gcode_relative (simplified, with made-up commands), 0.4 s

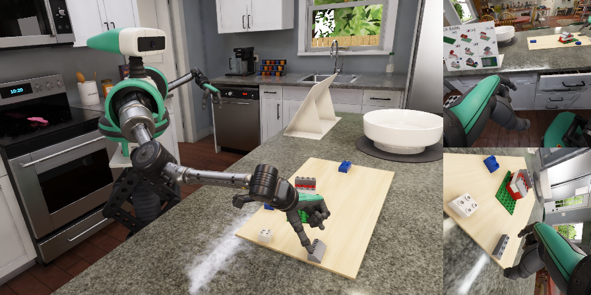R 478 -683 987, 39 -31 -87, 63 78 0, 54, tips 15 0 124, 15 94 125, 7 43 74, -10 40 66, -22 39 60. L 331 322 1082, -18 -46 -87, -92 39 -2, 51, tips 15 -2 124, 15 -92 125, 6 -43 74, -10 -40 66, -21 -39 60. Base. Camera 212 -1261 1468, 9 93 -36, 99 -12 -7

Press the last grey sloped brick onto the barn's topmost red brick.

T1 G91 G1 X3.0 Y3.0 Z-6.6 A0.0 B0.0 C0.5 S53.9
T2 G91 G1 X0.0 Y0.0 Z0.0 A0.0 B0.0 C0.0 S51.0
